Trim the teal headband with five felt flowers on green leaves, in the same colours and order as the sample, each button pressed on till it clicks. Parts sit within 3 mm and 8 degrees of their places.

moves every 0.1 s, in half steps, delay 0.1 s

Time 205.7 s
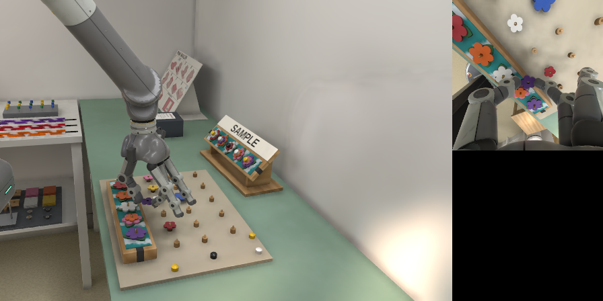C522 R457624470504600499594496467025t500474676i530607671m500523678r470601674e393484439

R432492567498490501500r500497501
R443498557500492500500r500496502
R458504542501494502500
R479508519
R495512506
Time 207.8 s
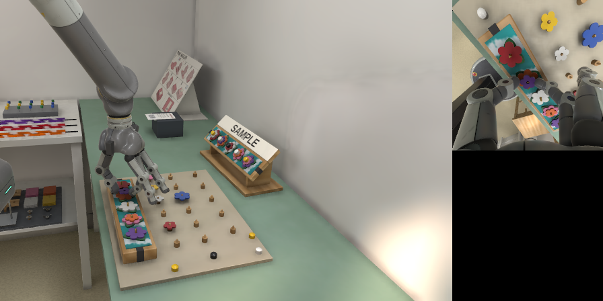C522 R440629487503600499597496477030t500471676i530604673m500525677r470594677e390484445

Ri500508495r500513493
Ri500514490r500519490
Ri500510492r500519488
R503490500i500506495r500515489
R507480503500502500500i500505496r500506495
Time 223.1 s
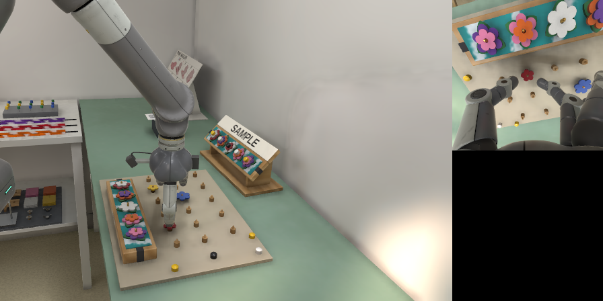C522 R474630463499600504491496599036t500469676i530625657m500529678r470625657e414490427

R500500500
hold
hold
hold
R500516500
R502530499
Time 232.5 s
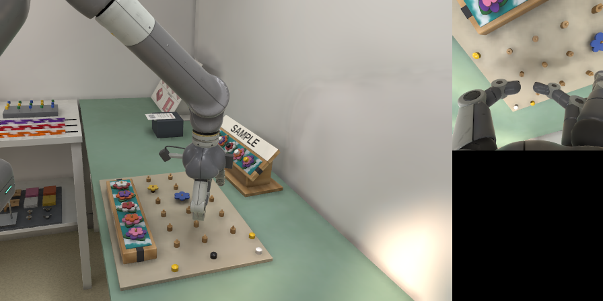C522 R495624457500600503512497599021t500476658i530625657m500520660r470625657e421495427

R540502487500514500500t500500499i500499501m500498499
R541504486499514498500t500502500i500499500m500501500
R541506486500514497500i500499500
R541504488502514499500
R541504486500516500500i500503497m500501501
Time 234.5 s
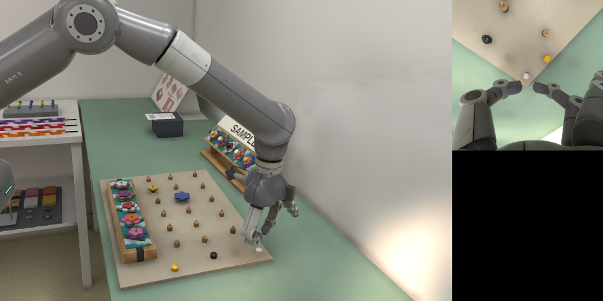C522 R530633446502600503554496584019t500478657i530625657m500520660r470625657e443517428

R500500500
hold
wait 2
R500520500
R500540500
R500540500
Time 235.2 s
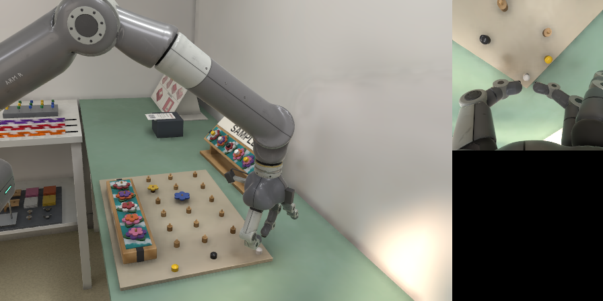C522 R530636446502600503554496584019t500478657i530625657m500520660r470625657e444517428

R499528498t500504501m500495500
R499516498499500498500
R500510500t500505500m500495499
Rt500504500m500495500
Rt500504500m500495500
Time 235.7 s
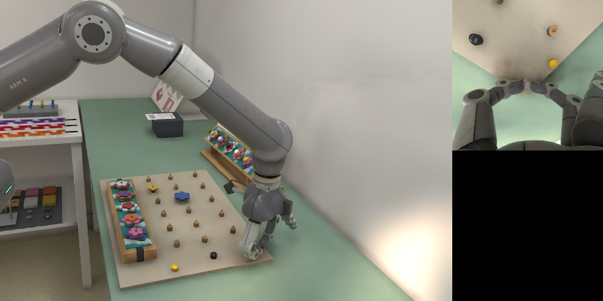C522 R530642446502600503554497584010t500482658i530625657m500515660r470625657e446521428

Rt500504500m500495500
Rt500500499m500498499
R500498500t500502497i500498502m500495496r500498502
R500482500t500503497i500493506m500492495r500493506
R496462501t500504497i500490508r500491508
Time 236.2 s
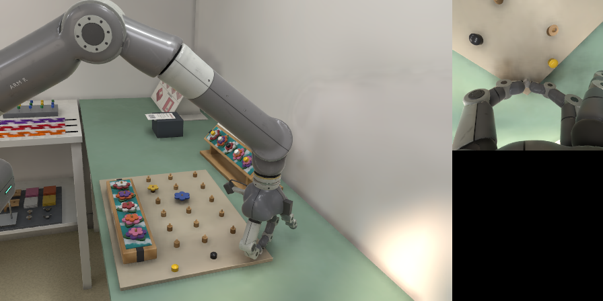C522 R530641446502600503554497584007t500482658i530624658m500513660r470624658e446521428

R471458504t500506497i500491507m500492496r500491507
R445464509i500492506r500492506
R423470515i500492505r500493505
R408474516i500492505
R403478515i500492505
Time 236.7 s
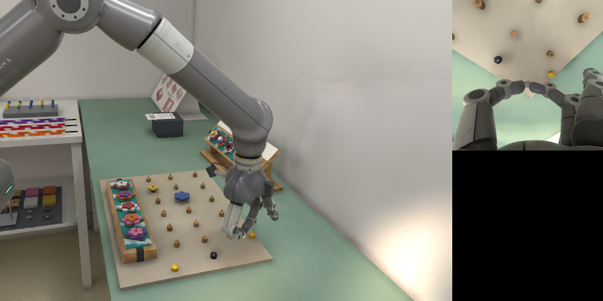C522 R516631448503600503554496584007t500483658i530610669m500513660r470608670e436509428

R401482516i500492505r500501499
R402484517i500492504
R402484517
R402484517
R402486517i500496502
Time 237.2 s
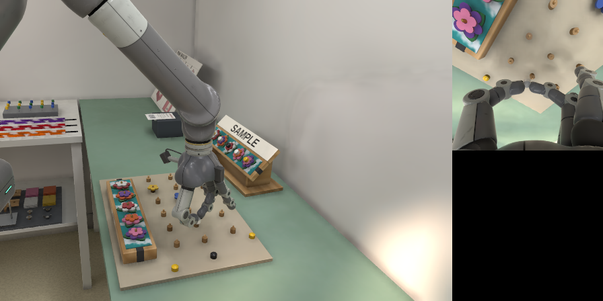C522 R489627452503600503554496584007t500483658i530599675m500513660r470603673e418493428

R402486517
R402488517
R403490515
R405492515
R422496514
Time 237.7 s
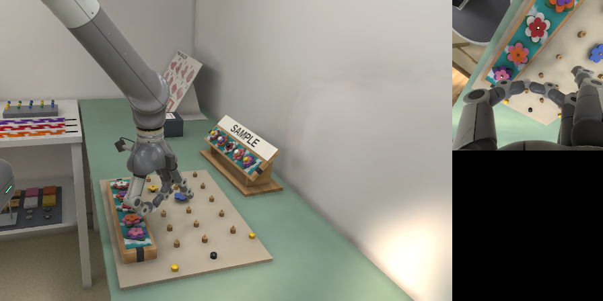C522 R462623456503600503554496584007t500483658i530595676m500513660r470603673e400483427

R441502510
R469508505
R491512501
hold
R503504500
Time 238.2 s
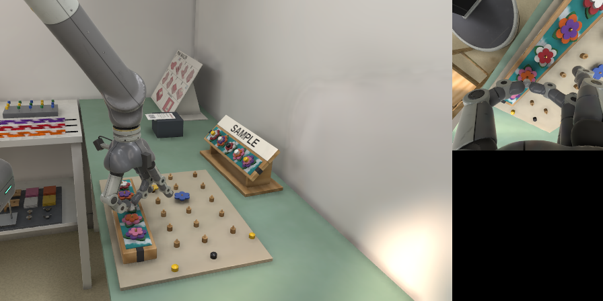C522 R452625458502600503554497584007t500483658i530595676m500513660r470603673e392481427

hold
R500500500
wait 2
R500502500
R500508500
R500510500
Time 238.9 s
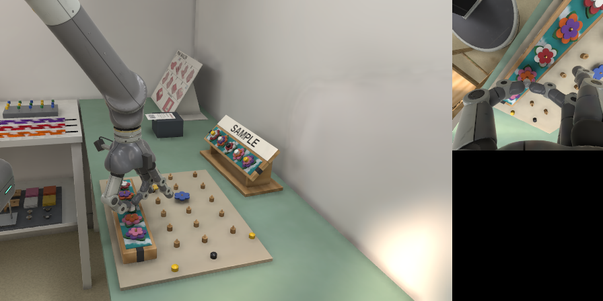C522 R452625458502600503554497584007t500483658i530595676m500513660r470603673e393481427

R502510499
R502512499
R500512500
R500512500
R499510498
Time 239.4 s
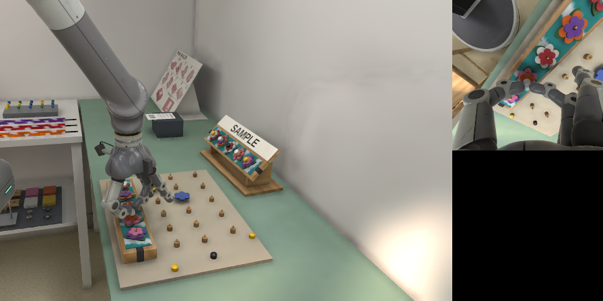C522 R452628458502600503554497584007t500483658i530595676m500513660r470603673e396482428

R499510498
R500510500
R500510500
R500506500
R500502500
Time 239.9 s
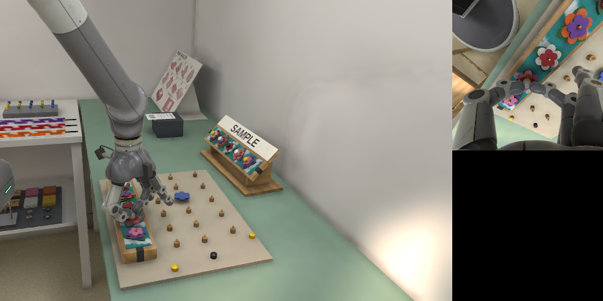C522 R452630458502600503554497584007t500483658i530595676m500513660r470603673e397483429

R500498500
R500496500
R500496500
hold
hold
R500500500
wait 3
Rt500504498m500494497r500504498
R500498500t500501499m500498499r500501499
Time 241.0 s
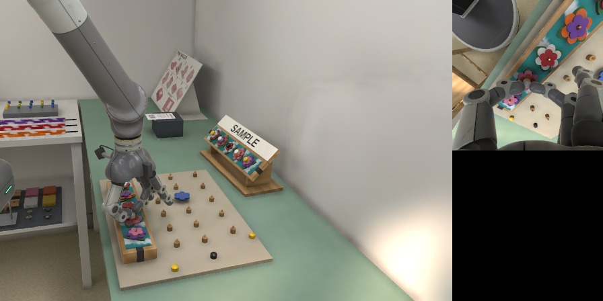C522 R452630458502600503554497584007t500483658i530595676m500513661r470603673e397483428

R500496500t500499500m500501500r500499500
Rt500498500m500502500r500499501
Rt500496500m500504500r500496502
Rt500495500m500505500
Ri500514492m500506500r500511493
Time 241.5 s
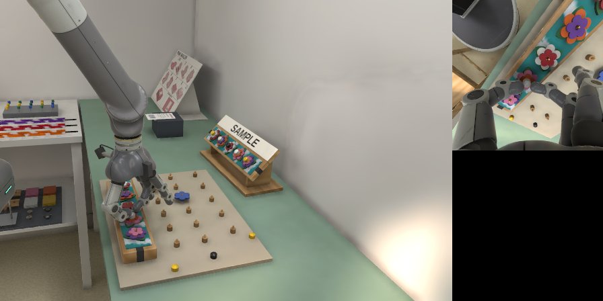C522 R452630458502600503554497584012t500481658i530595676m500516661r470601674e397483428

Ri500522487m500504499r500516489
Ri500523485r500518487
Ri500515489r500513490
Ri500509492r500510492
Ri500506495
